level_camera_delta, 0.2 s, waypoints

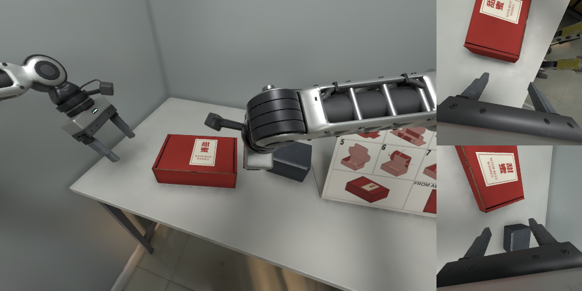R 78 291 298, 4 81 58, 6 -59 81, 80. L -264 320 340, 42 91 -3, -7 0 -100, 84. Base. Head 3 43. Camera 465, 0 69 73, 100 0 0

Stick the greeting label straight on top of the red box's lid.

done
